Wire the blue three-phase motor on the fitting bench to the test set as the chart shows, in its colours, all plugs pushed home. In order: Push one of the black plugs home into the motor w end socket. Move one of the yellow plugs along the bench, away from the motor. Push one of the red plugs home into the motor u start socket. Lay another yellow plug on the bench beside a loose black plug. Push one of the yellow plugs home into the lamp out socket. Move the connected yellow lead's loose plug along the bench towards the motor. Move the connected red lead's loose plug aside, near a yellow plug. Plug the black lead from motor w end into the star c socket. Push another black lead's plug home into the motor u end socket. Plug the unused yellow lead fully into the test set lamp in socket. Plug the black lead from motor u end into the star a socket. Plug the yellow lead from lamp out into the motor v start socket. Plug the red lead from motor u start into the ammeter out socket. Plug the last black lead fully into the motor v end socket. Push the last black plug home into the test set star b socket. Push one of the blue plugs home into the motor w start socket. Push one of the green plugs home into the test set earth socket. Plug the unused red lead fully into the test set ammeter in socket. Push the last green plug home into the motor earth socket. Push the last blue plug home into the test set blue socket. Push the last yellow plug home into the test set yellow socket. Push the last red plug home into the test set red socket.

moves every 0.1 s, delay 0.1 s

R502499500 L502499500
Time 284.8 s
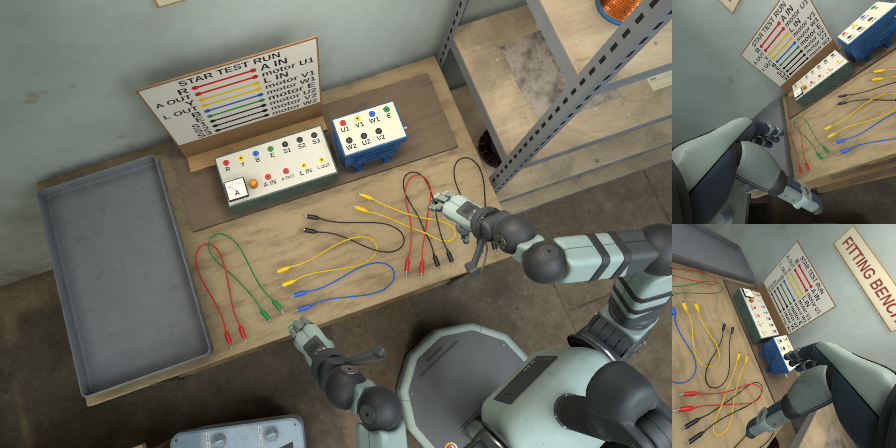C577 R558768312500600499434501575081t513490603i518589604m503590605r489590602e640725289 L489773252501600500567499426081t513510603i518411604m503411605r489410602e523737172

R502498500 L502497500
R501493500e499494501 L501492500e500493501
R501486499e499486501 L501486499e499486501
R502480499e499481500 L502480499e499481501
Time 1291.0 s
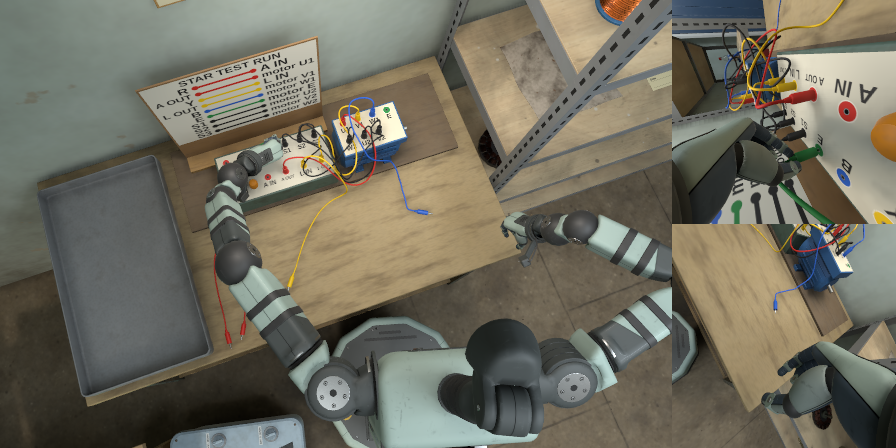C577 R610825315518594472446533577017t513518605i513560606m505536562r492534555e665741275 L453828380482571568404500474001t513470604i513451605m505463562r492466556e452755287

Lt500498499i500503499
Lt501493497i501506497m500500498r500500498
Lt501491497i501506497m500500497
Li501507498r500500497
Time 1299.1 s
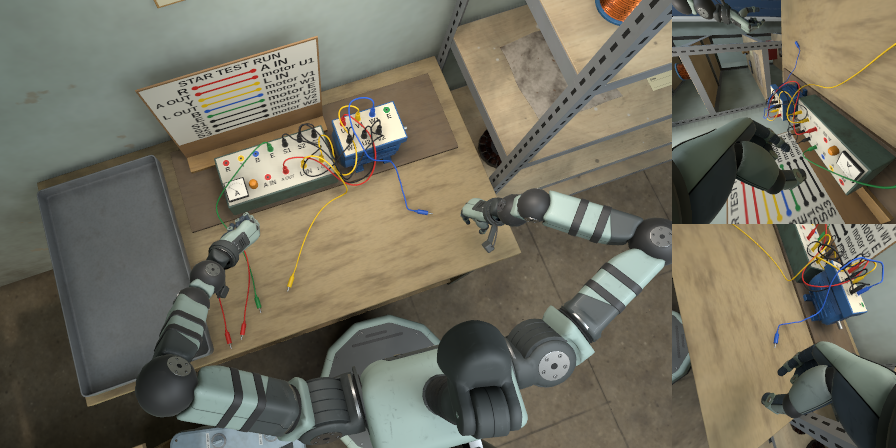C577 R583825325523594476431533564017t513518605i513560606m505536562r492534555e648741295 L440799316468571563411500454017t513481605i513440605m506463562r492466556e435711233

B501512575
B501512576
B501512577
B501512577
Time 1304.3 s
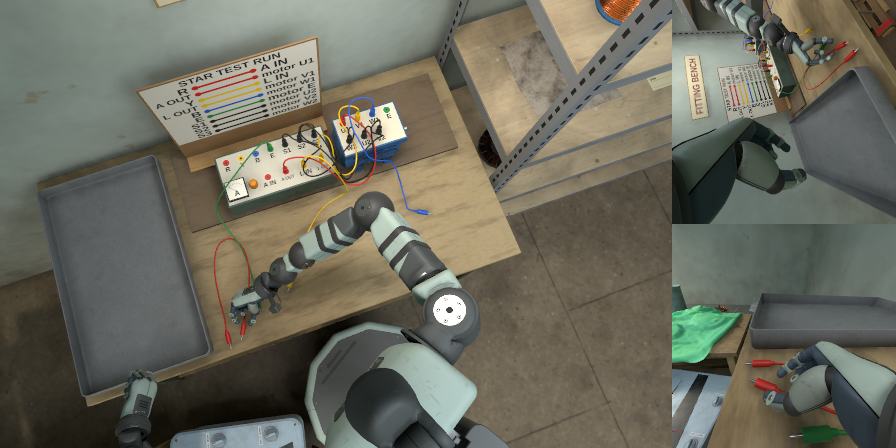C577 R438857266490571430401500515012t513522604i513557605m506536562r492534555e521783321 L390799230438571533454500411017t513481605i513440605m506463562r492466556e434711156

R500508496t500501500i500499500m499500500r500500501
R501505499t500499500i500502500r500500501
hold
Rt499497501
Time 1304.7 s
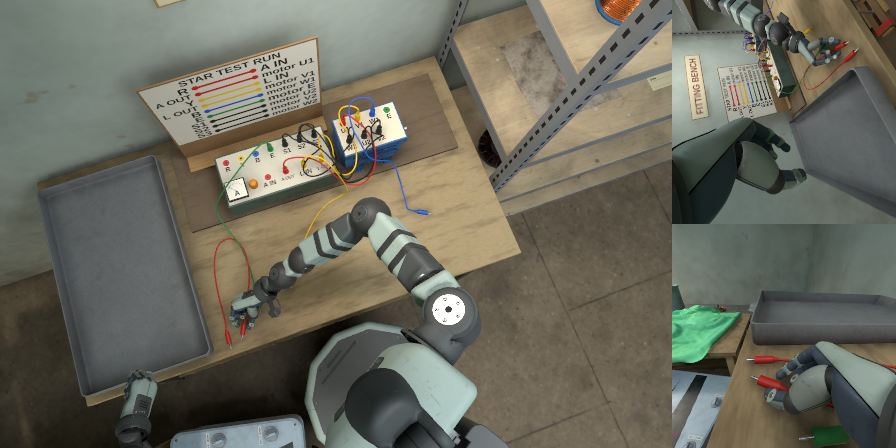C577 R437860265489571430401500516009t514524604i513554605m505536562r492534556e519786319 L390799230438571533454500411017t513481605i513440605m506463562r492466556e434711156

Rt498497501i499503500r500500499
Rt498499500i499500500
Rt499503500i500496500
R502502500t499504500i500496500
Ri500495500
Rt499504500i500495500
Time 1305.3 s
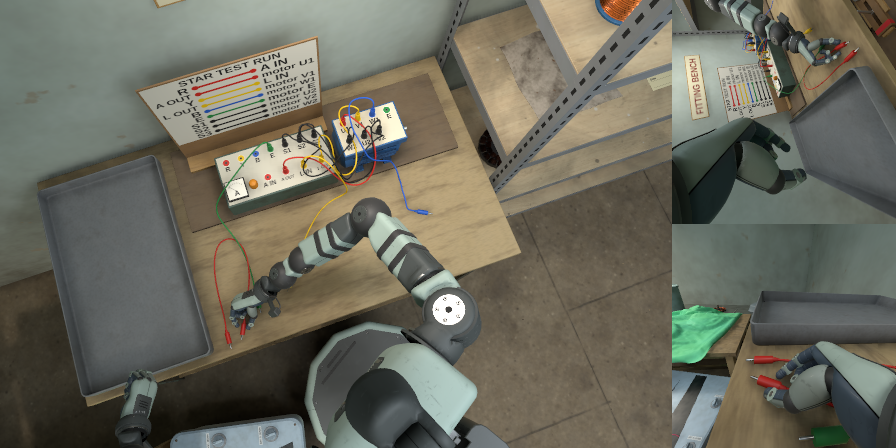C577 R437860265488571430401499516007t514525604i513554605m505536562r492534555e519786319 L390799230438571533454500411017t513481605i513440605m506463562r492466556e434711156

Rt498504500i500495500
Rt498504500i500494500
Ri501493500
Rt499504498i501494498
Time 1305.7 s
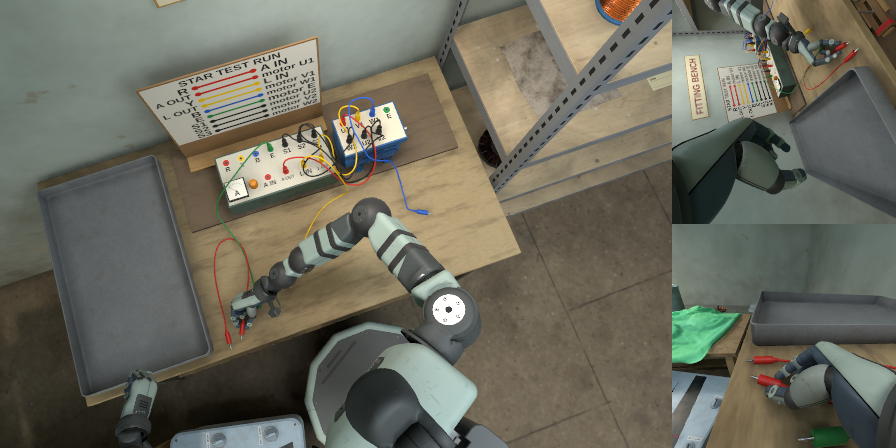C577 R437860265488571430401499516003t514528605i513551606m505536562r492534555e519786319 L390799230438571533454500411017t513481605i513440605m506463562r492466556e434711156

Rt500512496i502488495m501500498r500500498
Rt501519492i503482491m501500497
Rt501521492i503481491r500500497
R502501500m500500497
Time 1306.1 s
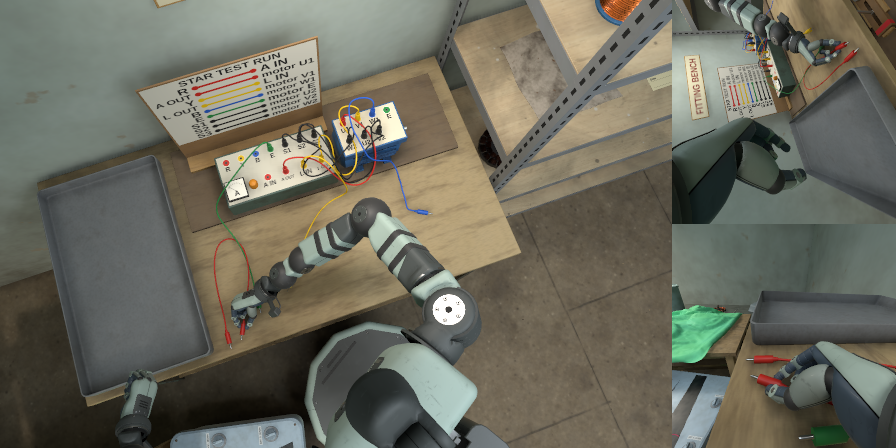C577 R437860265489571430401499516001t515529604i514548605m506537560r492534553e519786319 L390799230438571533454500411017t513481605i513440605m506463562r492466556e434711156

Rm500500497r500500498
Rr500500498
Rt500519492m500500497r500500498
hold
Rm500500498r500501498
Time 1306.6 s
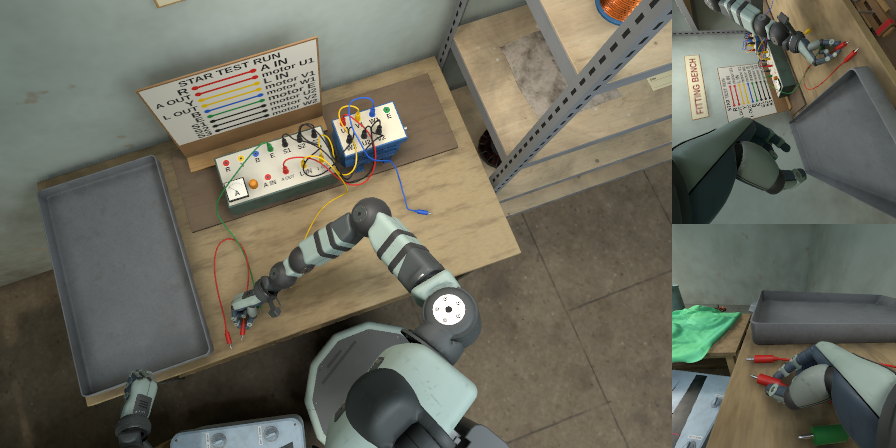C577 R437860265489571430401500516001t515529604i515549605m506537556r492534550e519786319 L390799230438571533454500411017t513481605i513440605m506463562r492466556e434711156

Rm500500498r500501498
R502494501501501500500
R503485502502501499500
R507473508506501498500t502516494i501484493m500501499r500501499
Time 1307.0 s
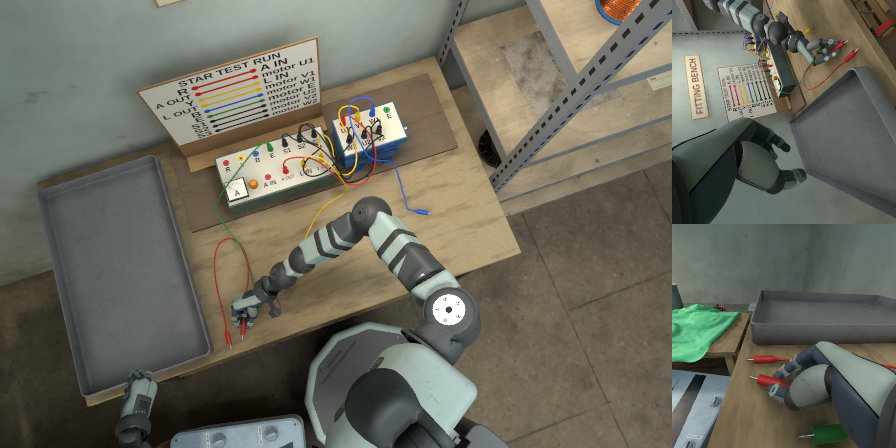C577 R437859265489571431401500516001t513530604i515549605m506537554r492535548e520786320 L390799230438571533454500411017t513481605i513440605m506463562r492466556e434711156

R512465514512502496500t503510497i500489496m500501499
R516461520515503495500i500490497r500501499
R517463524516503494500t502512496i502488496e509458514
R517467528516503494500t501514495i502486495
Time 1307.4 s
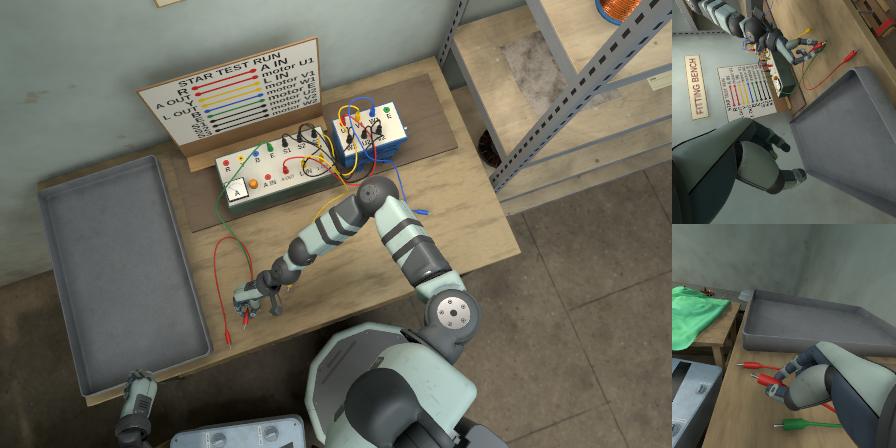C577 R442844272491583445402503520002t514529604i513549606m506538553r492536547e522771327 L390799230438571533454500411017t513481605i513440605m506463562r492466556e434711156

R516470530516502494500t501516494i503484493
R516471532516502494500t501518493i503482492
R515472534516503494500t502520492i504481491
R514474535516503494500i503481492
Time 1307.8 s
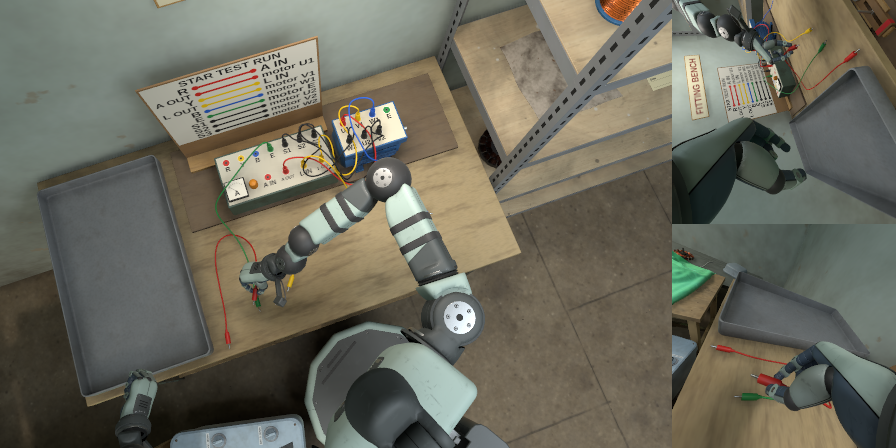C577 R449832287497594467403506525001t514529604i514549605m506538553r492536547e527753330 L390799230438571533454500411017t513481605i513440605m506463562r492466556e434711156

R513476536517503494500e504474498
R512478537517503494500e503477497
R511480538516503494500
R509482539516503494500
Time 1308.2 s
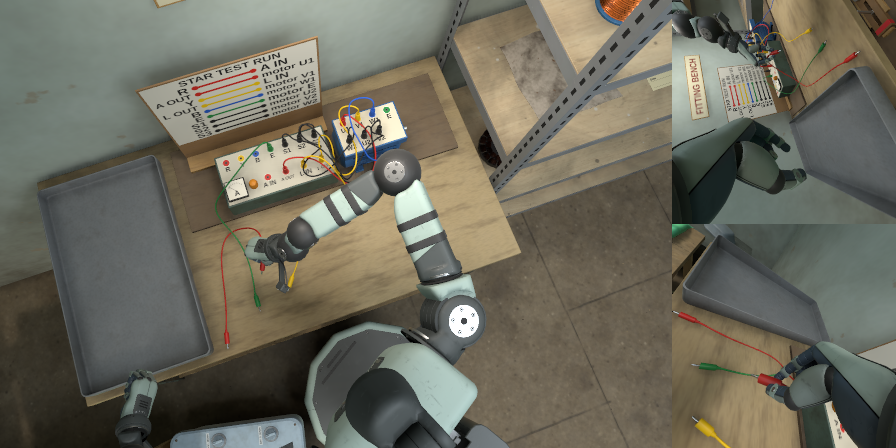C577 R454822303504599491405507531001t514530604i513549605m506538553r492536547e529741330 L390799230438571533454500411017t513481605i513440605m506463562r492466556e434711156

R507483541517503494500t502516494i503484493
R505484542517503495500t502518493i504482492
R504487542516503495500t501512496i502487495
R502489542516504494500t501515495i503486495
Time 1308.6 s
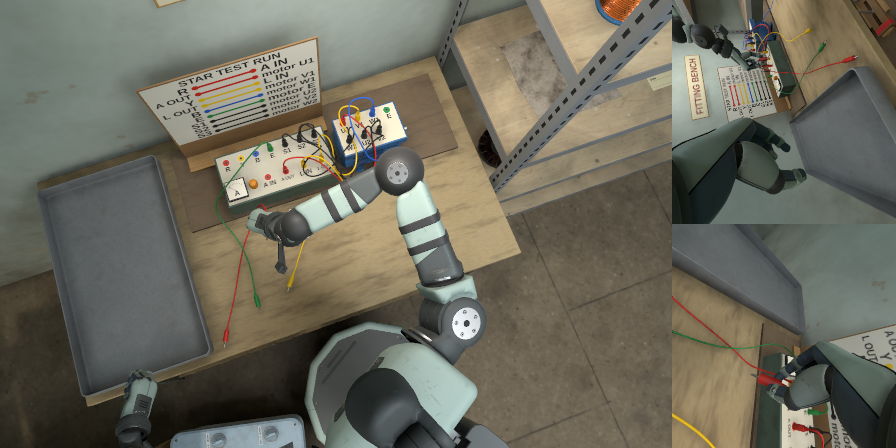C577 R457815322513598515407507537001t514529604i513549605m506538553r492536547e529732327 L390799230438571533454500411017t513481605i513440605m506463562r492466556e434711156

R500491543516504494500t501517494i503484494
R498495543517503495500t501519492i503482492e486502494
R496498544517503495500t502519492i503480491
R493504543516503494500
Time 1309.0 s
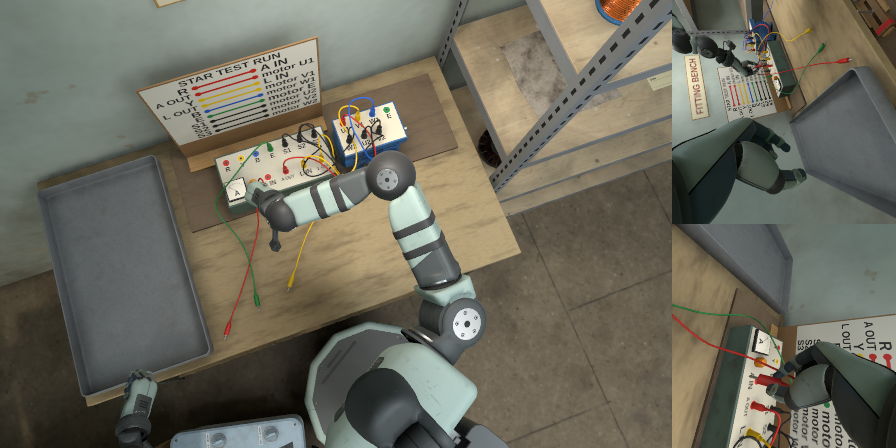C577 R457812342523590537410505543000t513530604i518549606m506538553r492536547e525730325 L390799230438571533454500411017t513481605i513440605m506463562r492466556e434711156

R491511540516503494500t505518493
R491519532516503495500
R492527522514502496500
R495528512511501497500
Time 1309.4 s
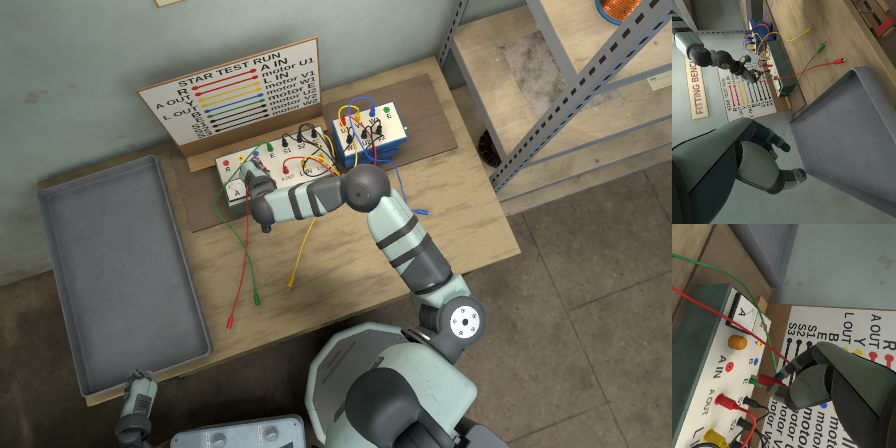C577 R453818359533576556413502548001t514529604i513549605m506538553r492536547e514736320 L390799230438571533454500411017t513481605i513440605m506463562r492466556e434711156

R499523504506501499500
R502515500503501500500t502517494i503484494
Rt501511496i502490496
Rt500509497i501492497
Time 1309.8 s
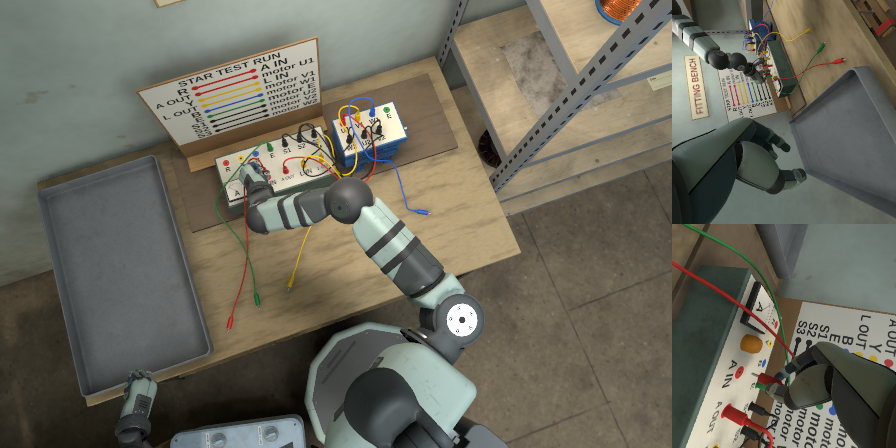C577 R452826361535571562413500550001t515529604i513549605m506538553r492536547e507744317 L390799230438571533454500411017t513481605i513440605m506463562r492466556e434711156

Ri501491497
R501500500
hold
hold
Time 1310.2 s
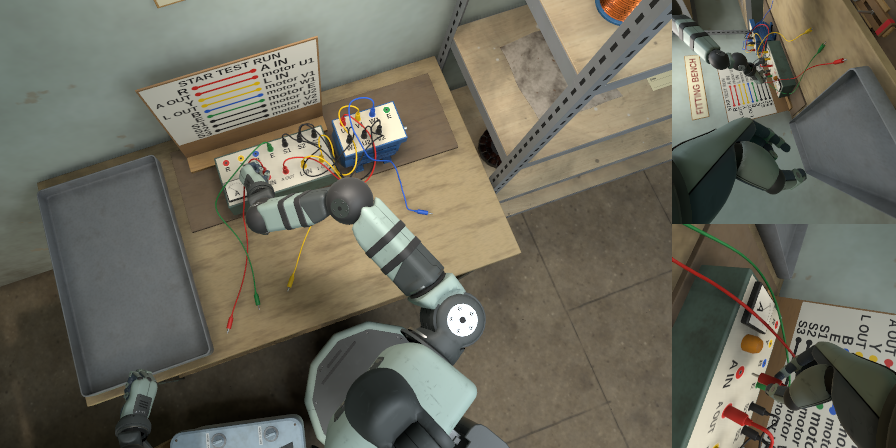C577 R452826361535571562413500550002t515529604i513550606m506538553r492536547e507745317 L390799230438571533454500411017t513481605i513440605m506463562r492466556e434711156

hold
R503503499
R504506499
R504507499
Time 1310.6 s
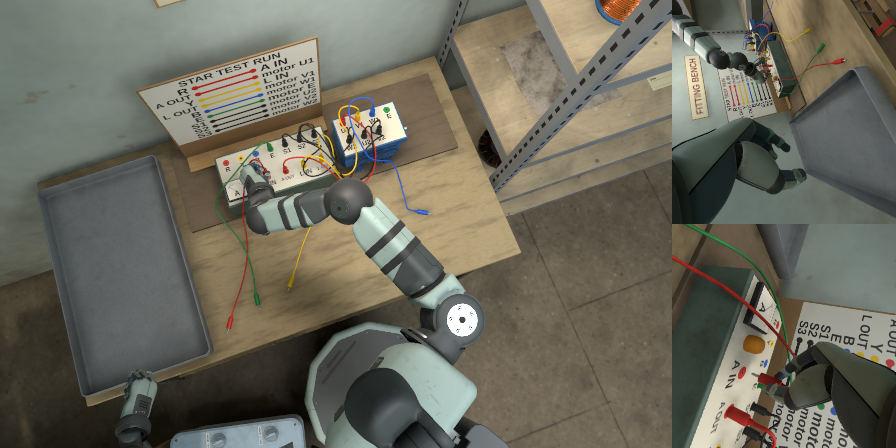C577 R452827361535571561413500550002t515529604i513550606m506538553r492536547e507745317 L390799230438571533454500411017t513481605i513440605m506463562r492466556e434711156

R503507499
R502505500
R502503500
R502503500
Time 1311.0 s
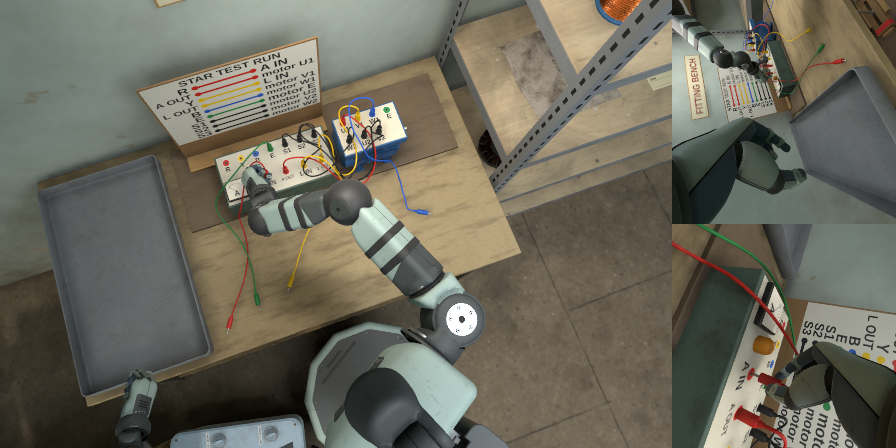C577 R453830361535571561413500550002t515529604i513550606m506538553r492536547e506747317 L390799230438571533454500411017t513481605i513440605m506463562r492466556e434711156

R502503500e501507502
Re500506502
Ri502489496
Rt501511496i502487495
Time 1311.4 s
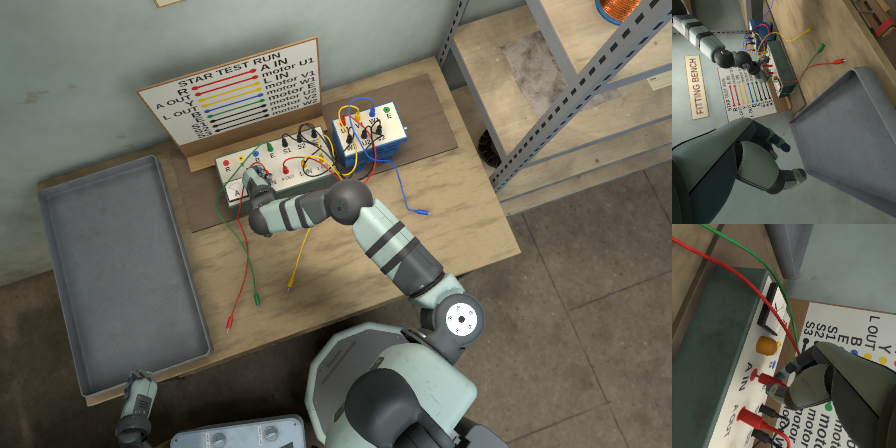C577 R453831361535571562413500550002t514529604i513550606m506538553r492536547e507748317 L390799230438571533454500411017t513481605i513440605m506463562r492466556e434711156

Rt501508498i502490497
Rt501511496i502489496
Rt501513496i502487496
Rt501515495i502485495
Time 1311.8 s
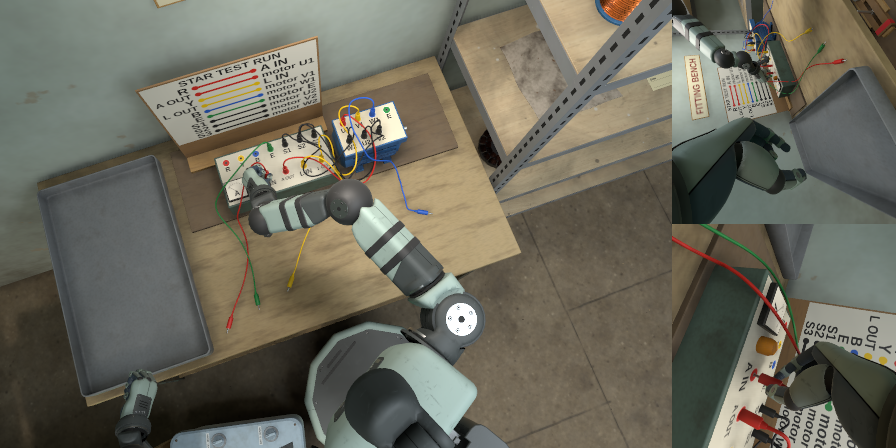C577 R453831361535571562413500550002t514529604i513549605m506538553r492536547e507748317 L390799230438571533454500411017t513481605i513440605m506463562r492466556e434711156

Rt502517494i503483493
Rt502519492i504480491
R501501499
R502502499
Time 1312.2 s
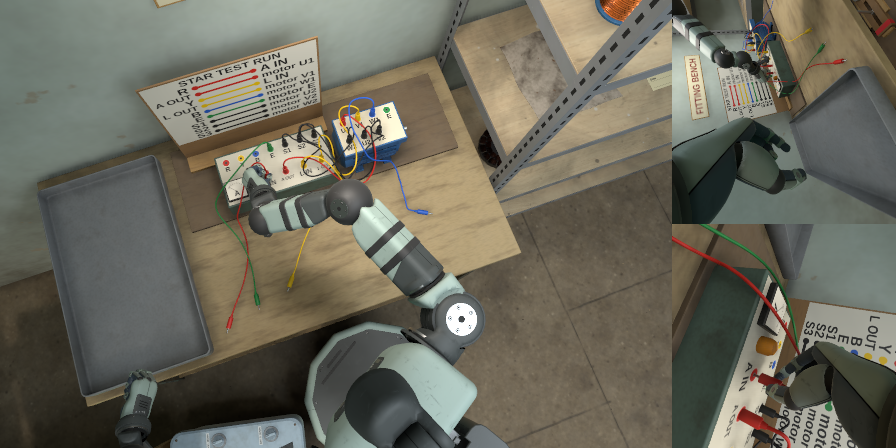C577 R453831361535571562413500550001t514529604i513549605m506538553r492536547e507748317 L390799230438571533454500411017t513481605i513440605m506463562r492466556e434711156

hold
R503503501
R502503500
R501503499
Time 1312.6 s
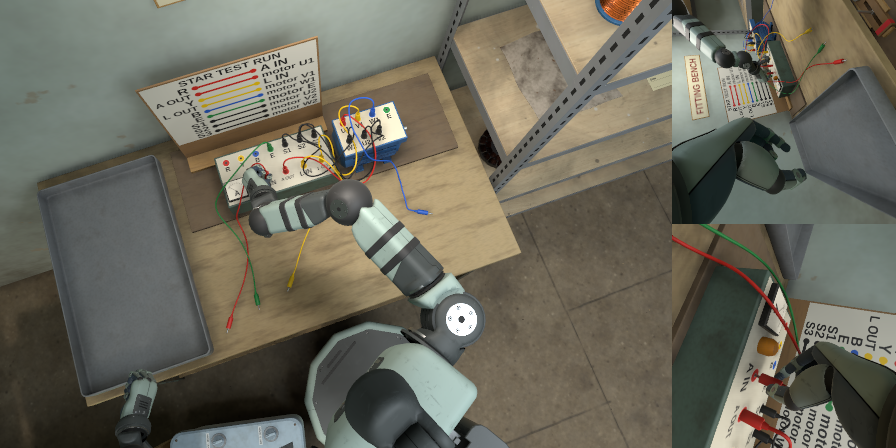C577 R453831361535571562413499550001t514530604i513549605m506538553r492536547e507748317 L390799230438571533454500411017t513481605i513440605m506463562r492466556e434711156

R500503498
R501503497
R503503497t501519492
R504503498
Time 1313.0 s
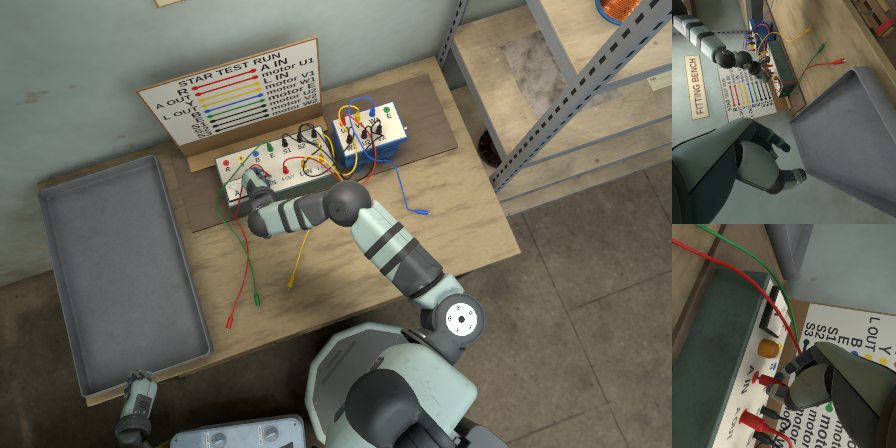C577 R452832360535570562413499550001t514530604i513549605m506538553r492536547e506749317 L390799230438571533454500411017t513481605i513440605m506463562r492466556e434711156

R505503500
R505503501
R504503502
R502502502
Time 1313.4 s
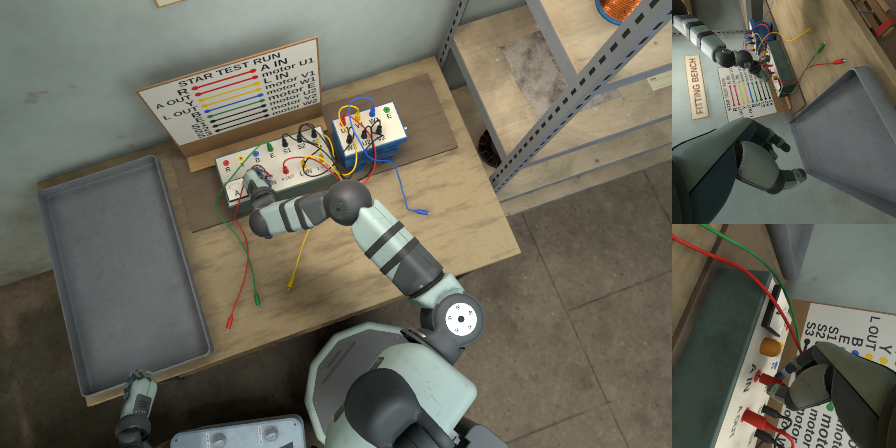C577 R453832360535571562413499550001t513530604i513549606m506538553r492536547e506749317 L390799230438571533454500411017t513481605i513440605m506463562r492466556e434711156

R501501501
hold
R501501499
hold
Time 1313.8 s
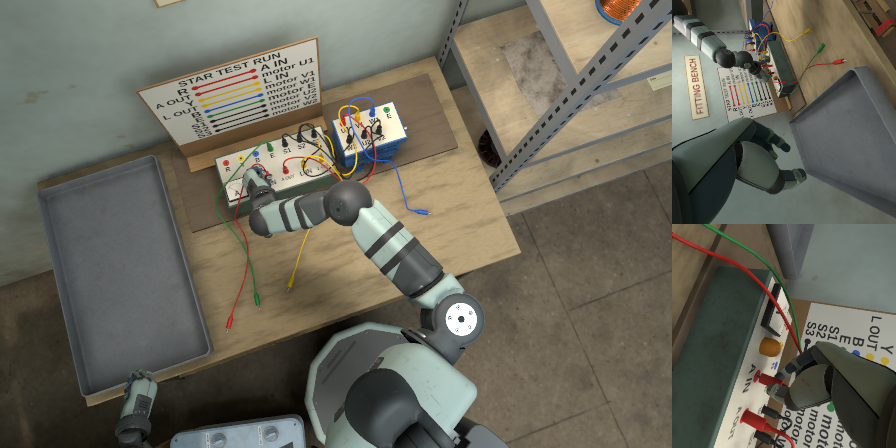C577 R453832361535571562413499550001t513530604i513549606m506538553r492536547e506749317 L390799230438571533454500411017t513481605i513440605m506463562r492466556e434711156

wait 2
R502500500t501510497i502489496
R501499500t500499500i500499500
R501496501i500501500
R501492502
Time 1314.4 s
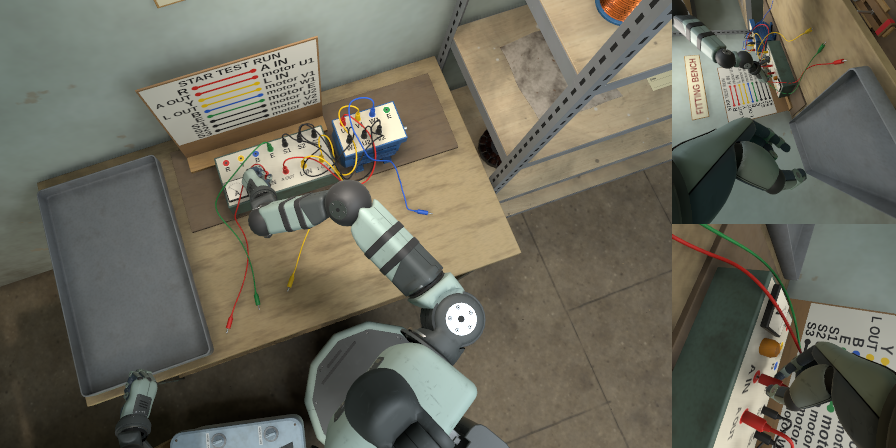C577 R453832361535571561413500550003t513528604i513550606m506538553r492536547e506749317 L390799230438571533454500411017t513481605i513440605m506463562r492466556e434711156

R502491503t500500499i500501500
R502493502i500501500
Rt500496500i500504500
Rt500496500m500500501r500500501
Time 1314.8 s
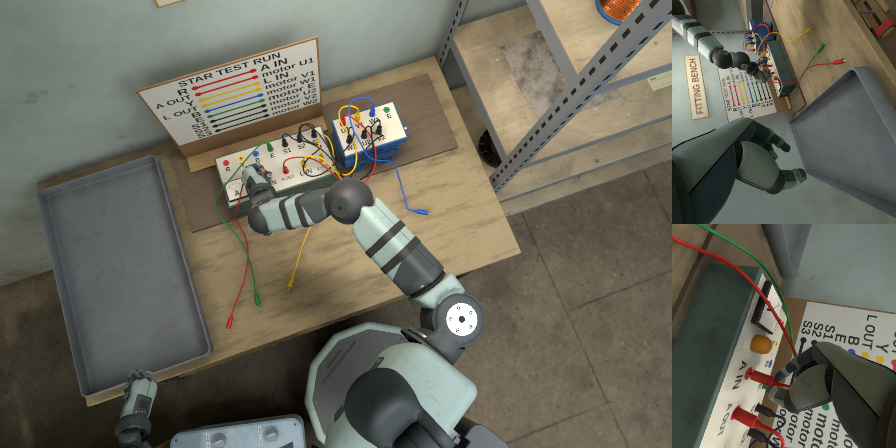C577 R453829361535571562413500550004t514528603i513551606m506538553r492536547e507747317 L390799230438571533454500411017t513481605i513440605m506463562r492466556e434711156

Rt499499501i500496500m500499510r500498509
R501499500t499503501i500493500
hold
Rt500505500i501493499r500500502
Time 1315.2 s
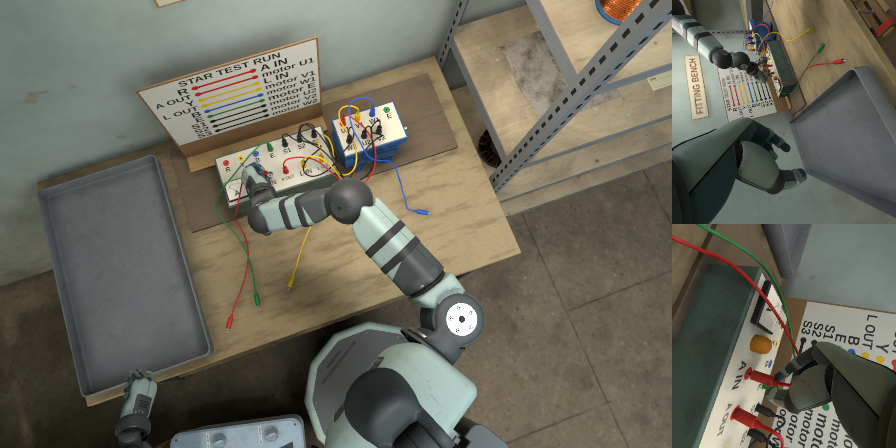C577 R453829361535571561413500550004t513526605i513549606m506536561r492534555e507747317 L390799230438571533454500411017t513481605i513440605m506463562r492466556e434711156

Rt500505500i501497500
Rt500505500i500498499
Rt500501500i501496499
Rt500506498i501491497m500500499r500500499
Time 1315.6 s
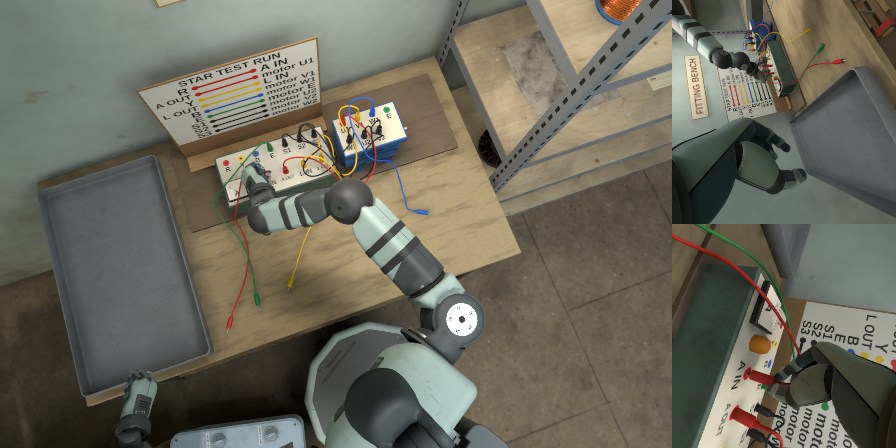C577 R452829361535571562413500550000t513531605i513548606m506536562r492534556e507747317 L390799230438571533454500411017t513481605i513440605m506463562r492466556e434711156

Rt501510497i502487496m500500497r500500497
Rt501511496i502487495
Rt501508497i502490496m500500497
Rt501506498i502491497m500500497r500500498
